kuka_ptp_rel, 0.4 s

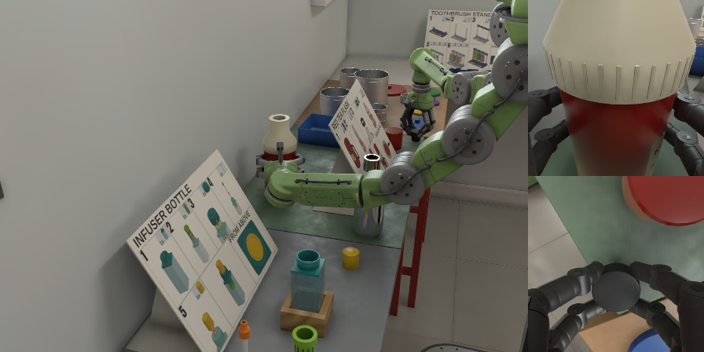R joints 57 2 60 34 40 -119 6, 342 -598 41, 0 0 -100, 93 -38 -1, 20, tips 19 -17 146, 18 19 146, -18 18 146, -18 -18 146. L joints -4 28 5 48 104 -75 16, 667 -63 109, 36 -91 -18, -93 -37 0, 84, tips 19 51 146, 18 -49 146, -18 -49 146, -18 50 146. Torso joints 724. Base. Camera 158 1351 815, 33 -83 -45, -93 -36 -2

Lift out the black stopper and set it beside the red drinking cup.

R: PTP_REL {A1 -0.01, A2 0.23, A3 -0.77, A4 -0.09, A5 -0.51, A6 0.93, A7 -0.51}
R: GRIP(5.4)
R: SET_thumb({thumb_x 0.5, thumb_y -3.5, thumb_z 2.5})
R: SET_index({index_x 0.0, index_y 4.0, index_z 4.5})
R: SET_middle({middle_x 0.0, middle_y 4.4, middle_z 4.5})
R: SET_ring({ring_x 0.0, ring_y -4.0, ring_z 4.0})
L: GRIP(69.1)
